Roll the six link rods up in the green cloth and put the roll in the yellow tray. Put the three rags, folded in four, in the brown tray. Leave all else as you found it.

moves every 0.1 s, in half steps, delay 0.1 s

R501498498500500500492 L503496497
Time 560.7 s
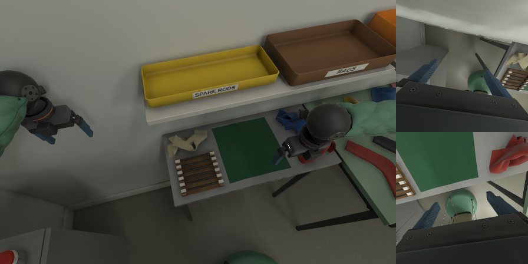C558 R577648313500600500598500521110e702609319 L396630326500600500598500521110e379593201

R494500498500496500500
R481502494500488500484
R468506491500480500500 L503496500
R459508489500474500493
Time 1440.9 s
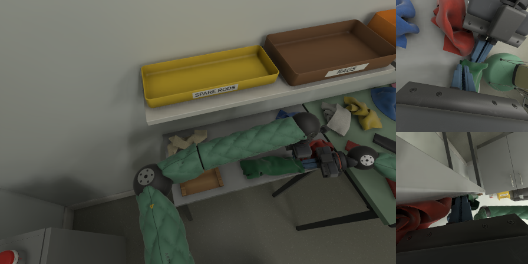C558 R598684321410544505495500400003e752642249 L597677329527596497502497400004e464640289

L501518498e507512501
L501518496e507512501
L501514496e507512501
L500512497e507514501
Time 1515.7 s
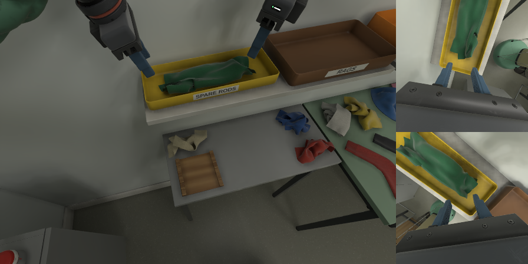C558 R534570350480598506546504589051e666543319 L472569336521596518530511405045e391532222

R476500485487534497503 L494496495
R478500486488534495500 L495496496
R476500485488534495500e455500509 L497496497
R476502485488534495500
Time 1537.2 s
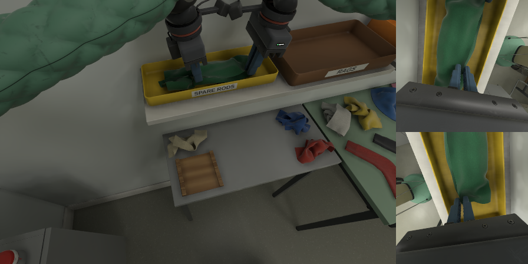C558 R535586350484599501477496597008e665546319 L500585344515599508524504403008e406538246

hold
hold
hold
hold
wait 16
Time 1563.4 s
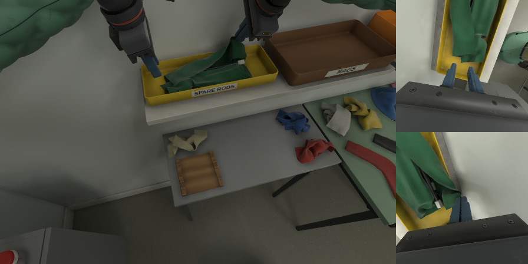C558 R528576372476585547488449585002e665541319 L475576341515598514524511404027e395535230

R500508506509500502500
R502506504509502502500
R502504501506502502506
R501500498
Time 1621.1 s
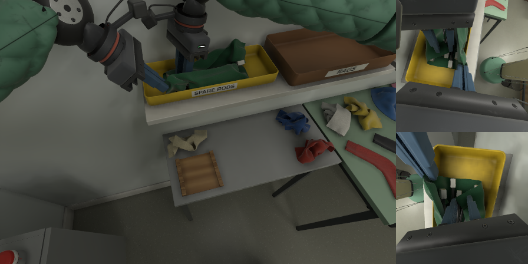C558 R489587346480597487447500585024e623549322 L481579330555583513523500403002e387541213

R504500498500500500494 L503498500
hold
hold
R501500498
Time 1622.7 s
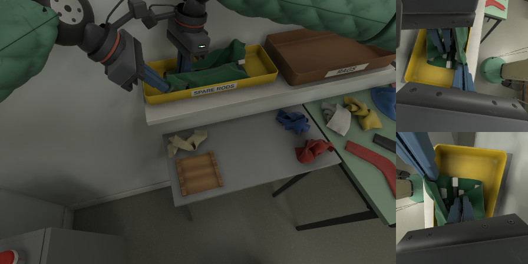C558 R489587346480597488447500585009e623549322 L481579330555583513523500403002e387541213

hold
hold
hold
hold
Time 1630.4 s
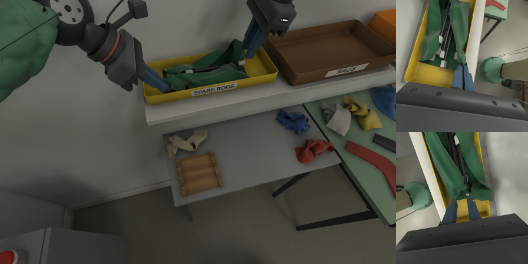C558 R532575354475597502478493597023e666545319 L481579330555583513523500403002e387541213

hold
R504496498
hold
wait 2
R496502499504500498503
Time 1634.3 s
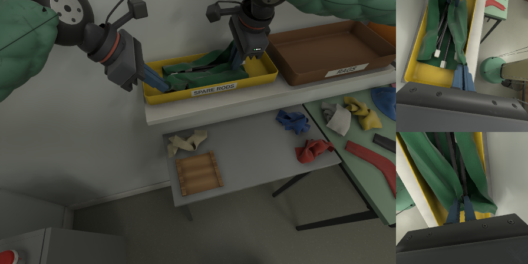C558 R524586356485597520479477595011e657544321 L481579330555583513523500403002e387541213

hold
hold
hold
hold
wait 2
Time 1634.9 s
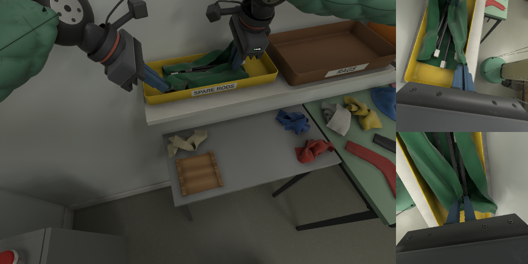C558 R524586356485597520480478595011e656544321 L481579330555583513523500403002e387541213

hold
hold
hold
R503498497502500501506
hold
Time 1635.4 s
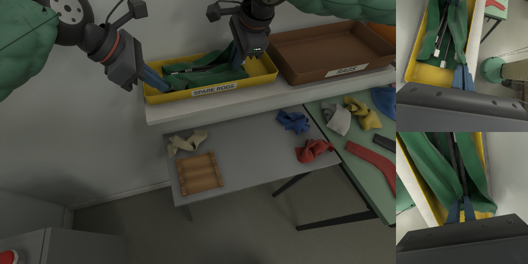C558 R524586356485597520480478595011e656544321 L481579330555583513523500403002e387541213

R504498498500500500510
R503498500500498500505
hold
R503496497500500500500
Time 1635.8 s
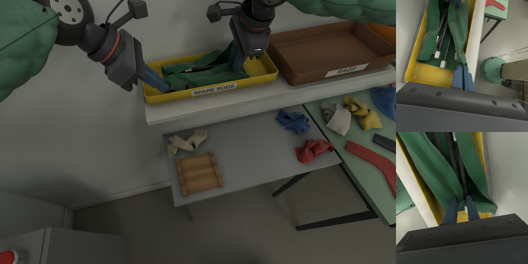C558 R524586356485597520480477595016e657544321 L481579330555583513523500403002e387541213

hold
R503494497
R501494498
R501492498
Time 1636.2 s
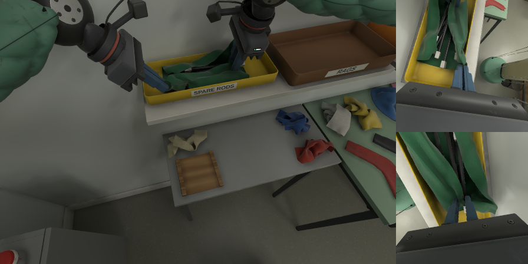C558 R524585356485597520480477595016e657544321 L481579330555583513523500403002e387541213

R501492498
R503492497500500500493
hold
R503496497500500500493
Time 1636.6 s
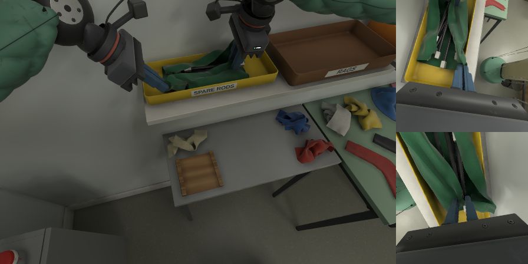C558 R524585356485597520480477595009e656544321 L481579330555583513523500403002e387541213

hold
R501498498500500500497
hold
hold
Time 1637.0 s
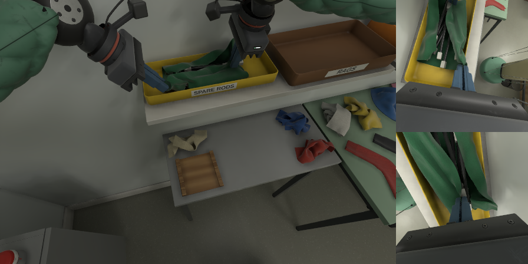C558 R524585356485597520480478595002e656544321 L481579330555583513523500403002e387541213

R504496498
hold
hold
hold
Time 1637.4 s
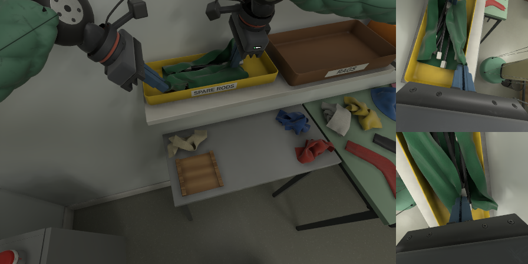C558 R524585356485597520480478595002e656544321 L481579330555583513523500403002e387541213

hold
hold
hold
hold
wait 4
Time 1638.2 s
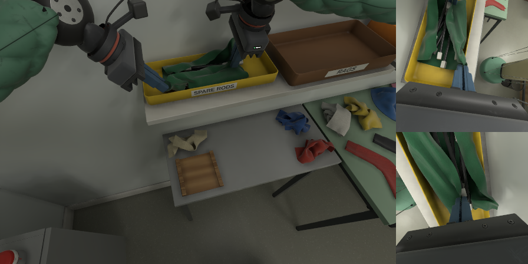C558 R524585356485597520480478595002e656544321 L481579330555583513523500403002e387541213

hold
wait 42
R505490497499500502500 L503494500
R507482498496500502500 L502492501500500503500
R507476498496500502500 L503490503499500504500
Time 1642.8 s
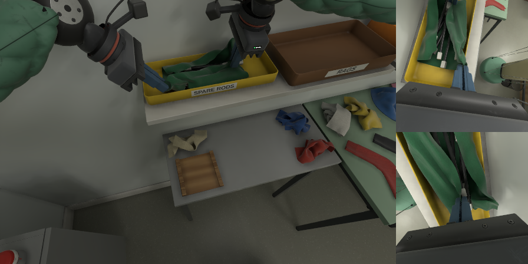C558 R524584356485597519480478595002e657543321 L481579330555583513523500403002e387541213

R508476497493500502500 L502490504
R510478498495498503500 L502490504499500504500
R508480499495498503500e496494502 L500490506
R507484501499500504500e496494502 L502490507499500504500
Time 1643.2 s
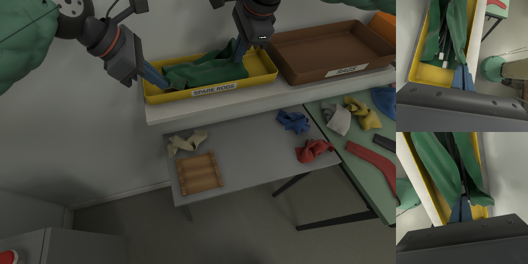C558 R526580356484597515480481596002e658543321 L481578331553584513523500403002e388540215

R506488505502502504500e497504500 L499490507
R506492508506502505500 L499490507499500504500
R506492511508500507500 L499492507
R505492512509500505500 L501492508500500503500
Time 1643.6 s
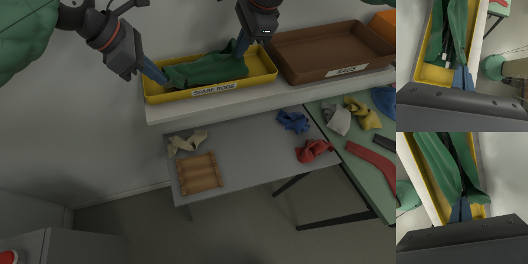C558 R526578357481597516481480596002e660541321 L480576333551585512523500403002e389539217

R505494512509502505500 L501492508500500503500
R501498511510502504500 L501492508499500504500
R502504513513502503500 L499496507499500504500
R501508511513502503500 L498496509499500504500
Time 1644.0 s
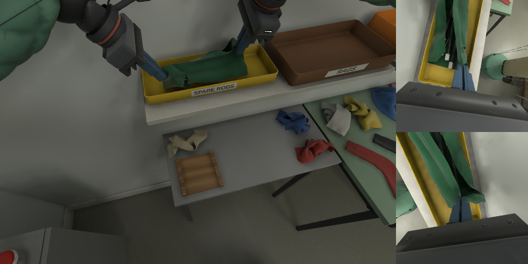C558 R527578361478595524482472594002e662542320 L480575335548587512523500403002e390538220

R501510511513502503500 L498496509499500504500
R501510511511502502500 L502496507
R503508508509502502500 L502496504500500503500
L502496501
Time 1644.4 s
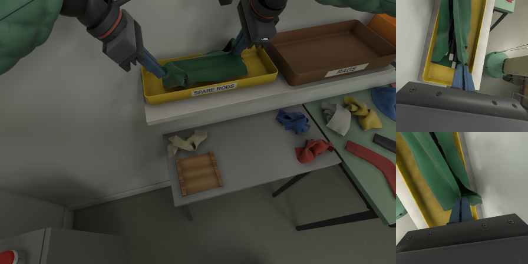C558 R526580364477592532484464592002e663544320 L479575337547588511523500403002e391538221

R503498500
R501496498502500501500
hold
hold
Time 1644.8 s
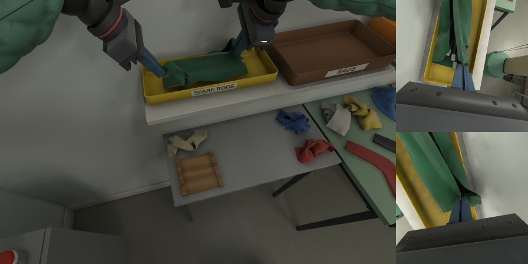C558 R526581364476591533485463592002e663544320 L479575338546588511523500403002e391538221

R504498498
hold
hold
hold
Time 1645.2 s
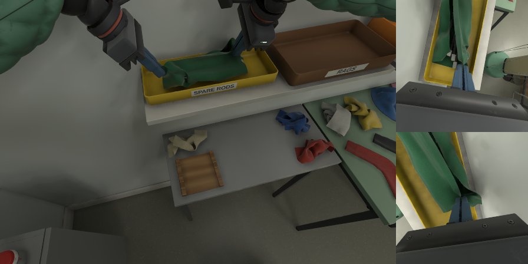C558 R526581364476591533485463592002e663544320 L479575338546588511523500403002e391538222

hold
R503498503
R503502505498500499500
R502504507
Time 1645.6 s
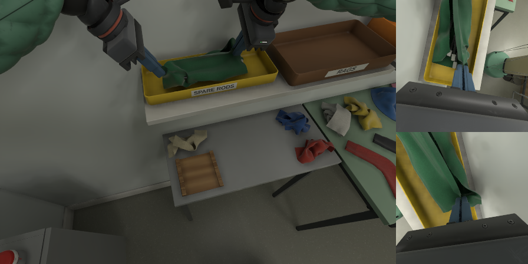C558 R526581365476591533485463592002e663544320 L479575338546588511523500403002e391538221

R502506504497500500500
R503508503497500500500
R504510501
R504508498498500499500
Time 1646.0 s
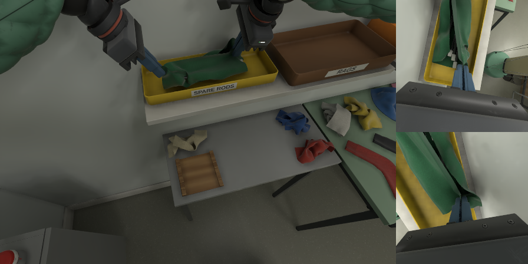C558 R526583366476592531485465592002e662545320 L479575338546588511523500403002e391538222

R505506497498500499505
R504502498
R503500500500500500507
hold
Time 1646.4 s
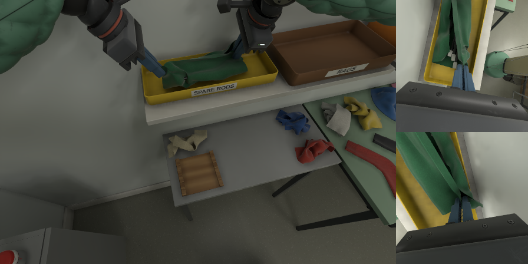C558 R526585366477592530484466593009e662546320 L479575338546588511523500403002e391538221

hold
hold
R503496500500500500504
hold
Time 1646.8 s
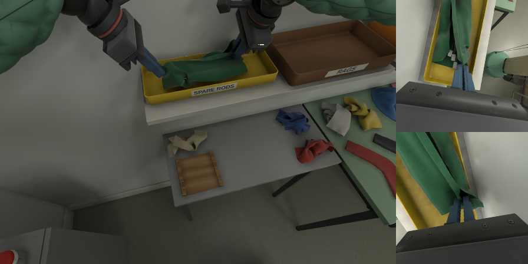C558 R526585366477592530484466593013e662546320 L479575338546588511523500403002e391538221

hold
hold
hold
R504492495
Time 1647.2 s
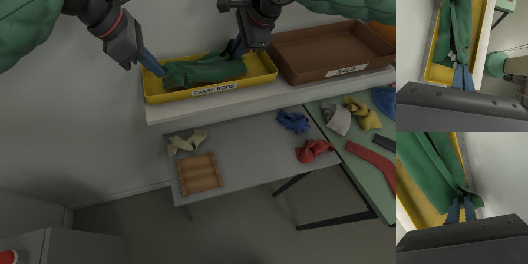C558 R526585366477592530484466593013e662546320 L479575338546588511523500403002e391538221

R505486494500500500503
R508480494
R508478494
R509476492
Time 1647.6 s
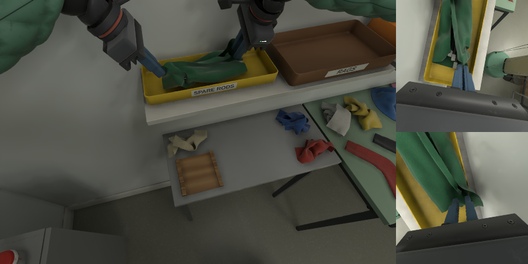C558 R527582365477592530484466593016e663544320 L479575338546588511523500403002e391538221

R508476491
R508476491e492490503
R505474488499500502503e492488503
R499472486
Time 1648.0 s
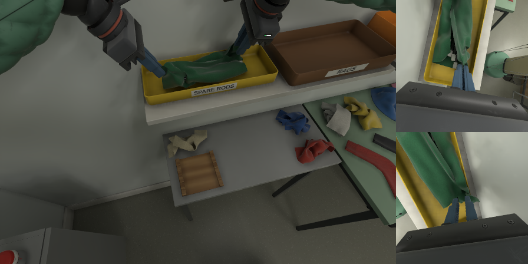C558 R528577364477592530484466593019e664541320 L479575338546588511523500403002e391538221

R489472482497500503500
R476472479496498505500
R466470478495498503506
R459474477495500503500
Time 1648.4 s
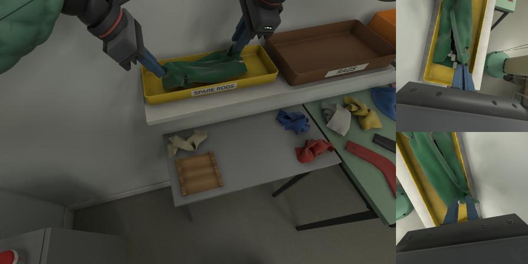C558 R523572360475593527484468593025e660540321 L479575338546588511523500403002e391538221

R455482479496500505500
R453490484498498506500
R449496485498496506500
R445500487499494504500
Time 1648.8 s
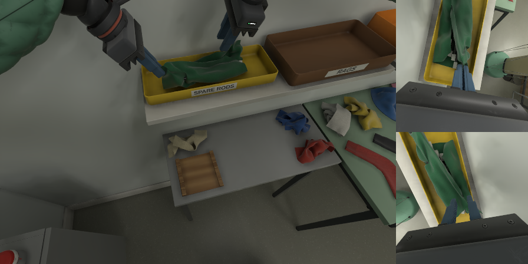C558 R513570357471593525484470594025e652540322 L479575338546588511523500403002e391538222

R440500487499492504500
R441500489499492504500e439506506
R444502488499492504500
R454500489502494504500
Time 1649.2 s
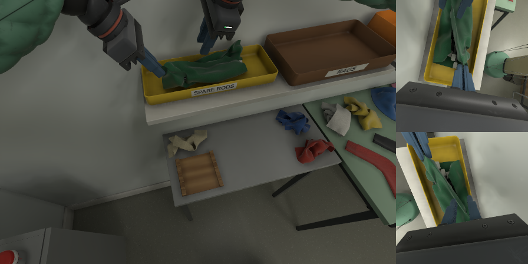C558 R500571355468592522480470593025e642541323 L479575338546588511523500403002e391538222

R467500492500496503500
R484498494500498503500
hold
hold
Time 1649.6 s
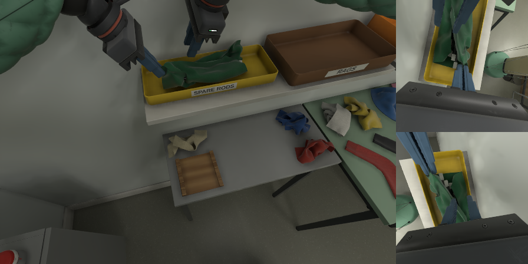C558 R495571354466591522478470593025e638542323 L479575338546588511523500403002e391538222

hold
hold
hold
hold
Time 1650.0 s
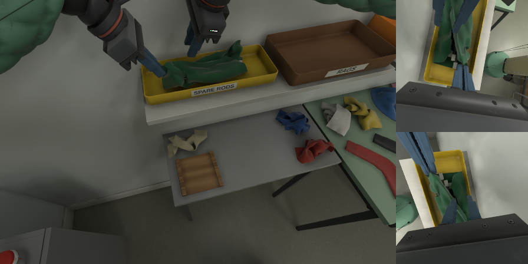C558 R495571354466591522478470593025e638542323 L479575338546588511523500403002e391538222

hold
hold
R497502497498498499500
R490508496497496497500 L503498497501500498500
R484512497495496496500 L503498497500500497500
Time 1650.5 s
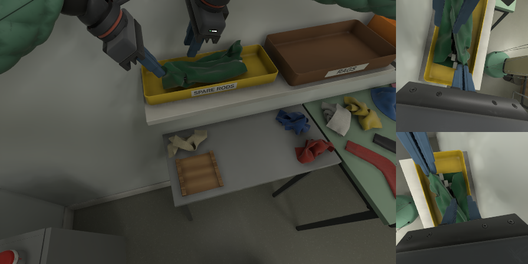C558 R495572354466592521478470593025e637542323 L479575338546588511523500403002e391538222

R481514497495496496500 L502498494501500496500
R480514499495496496500 L504498495501500496500
R481516497495496496500 L504498495501500496500
R485516495495496496500 L504496495
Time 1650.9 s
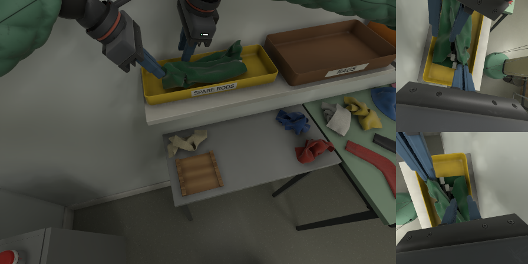C558 R490576354468593517474475593025e630543323 L479576337549587512523500403002e390539220

R490518496495496496500 L504496495501500496500
R494520495494496495500 L504496495
R497520492494498495500 L502496494501500496500
R499520489494498495500 L501496496
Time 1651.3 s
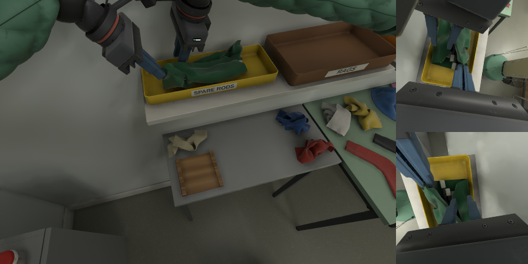C558 R487581354471595512470480593025e626545323 L479576337551585512523500403002e390540219

R502518491
R504518495497500497500
R505518497497500497500
R504514495
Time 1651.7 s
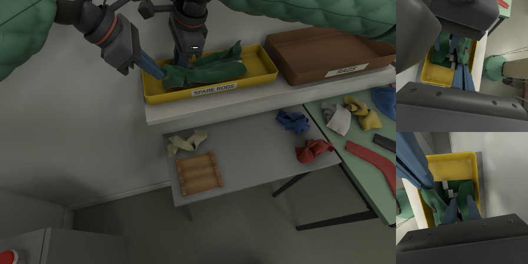C558 R487585353474596509470483594025e625547323 L479576337552585512523500403002e390540219

R504510495e486506498
R503504497499500502500
hold
hold
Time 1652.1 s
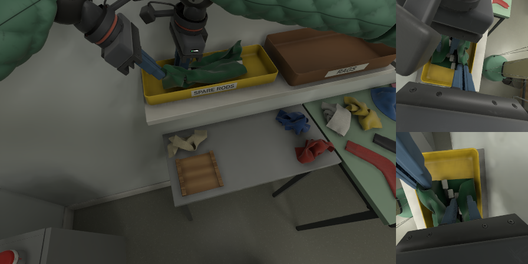C558 R487586352474596508469484594024e625547323 L479576336552585512523500403002e390540219

hold
hold
hold
hold
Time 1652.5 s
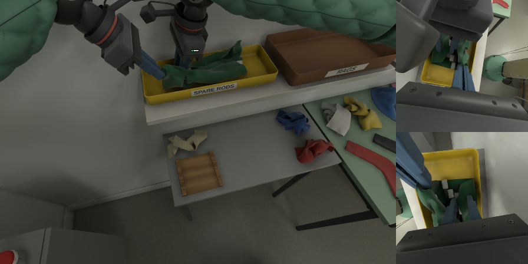C558 R487586353474596507469484594024e625547323 L479576337552585512523500403002e390540219

hold
hold
R503502497500500500493
hold
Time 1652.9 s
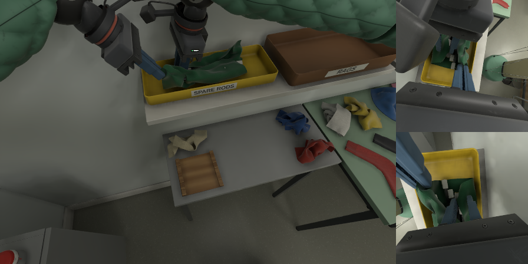C558 R487586353474596507469484594024e625547323 L479576337552585512523500403002e390540219

R503502497500500500493
R503498497
R503494497500500500495
hold
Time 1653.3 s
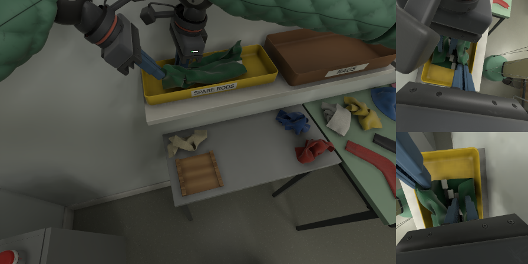C558 R487587353474596507469485594012e625548323 L479576337552585512523500403002e390540219

R503496497502500501497
hold
hold
hold
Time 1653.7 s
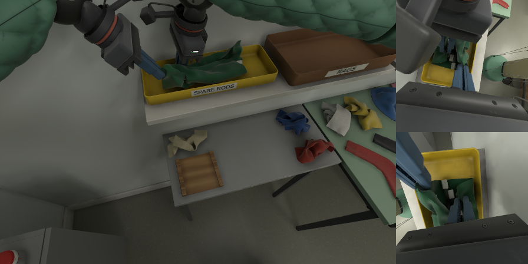C558 R487587352474596508469484594009e626548323 L479576337552585512523500403002e390540219

R504498498500500500497
hold
R503498497500500500505
hold
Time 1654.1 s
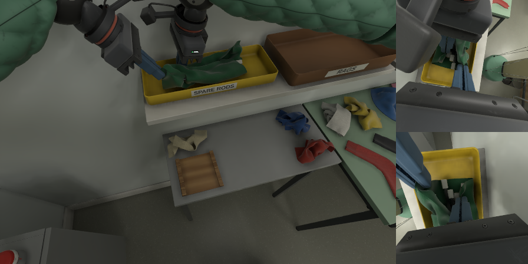C558 R487587352474596508469484594002e626548323 L479576337552585512523500403002e390540219

R503496497500500500495
hold
hold
hold
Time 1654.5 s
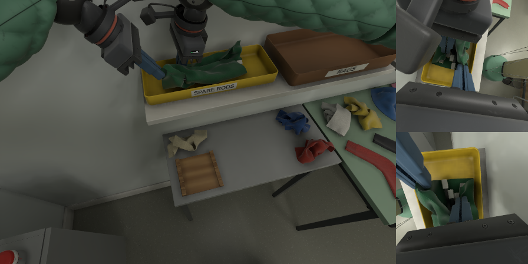C558 R487587352474596507469484594002e625548323 L479576337552585512523500403002e390540219

hold
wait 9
R501492498502500501500
R503484500503502503500
R503478500505502504500
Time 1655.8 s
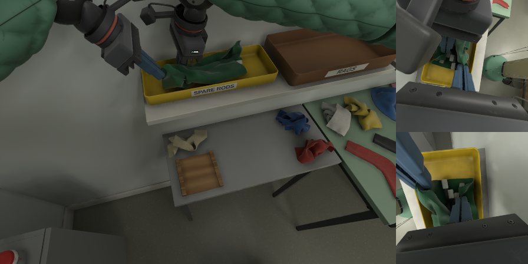C558 R487587352474596508469484594002e626547323 L479576337552585512523500403002e390540219

R502476501506502502500
R500476503507504504500
R500476503506504505500
R502476504508506507500
